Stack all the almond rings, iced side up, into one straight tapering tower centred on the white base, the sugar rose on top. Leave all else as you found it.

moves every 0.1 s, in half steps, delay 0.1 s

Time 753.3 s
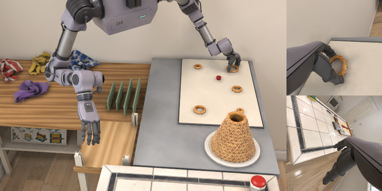C537 R435753528475596485553500415096t515488623i526605624m505606625r484606622l460602603e388734616 L630811739500600500430500428073t515500624i524413625m505411625r489460566l473462559e556705738

Lm500505500
Lt501487501i499508501m500507500r500500497
Li499509500r500500497l500500498
Lt501488500l500500498
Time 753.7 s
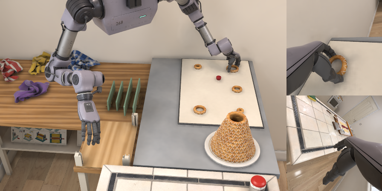C537 R435753528475596485553500415096t515488623i526605624m505606625r484606622l460602603e388734616 L630811739500600500430500428070t515497625i524414626m505412625r489460562l473462556e556705738

Lr500500497l500500498
Li499507500l500499498
L500498500
L500488500r500499498l500499498
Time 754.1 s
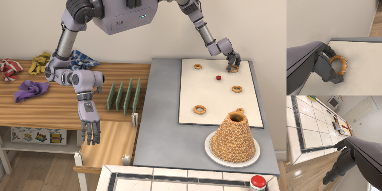C537 R435753528475596485553500415096t515488623i526605624m505606625r484606622l460602603e388734616 L630810739500600500430500428069t515497625i524414625m505412625r489460559l473462553e556704738

L500472500
L501454492500504500500
L500444478500508500500r500499499l500499499
L496450454500516500500
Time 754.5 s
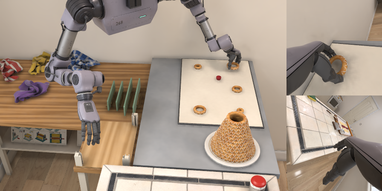C537 R435753528475596485553500415096t515488623i526605624m505606625r484606622l460602603e388734616 L630801737500600500428500431069t515497625i524414625m505412625r488459557l473461552e562692742

L495464430500524500500
L491470410500532502500r500499499l500499499
L493472404500534502500
L494472398498536500500
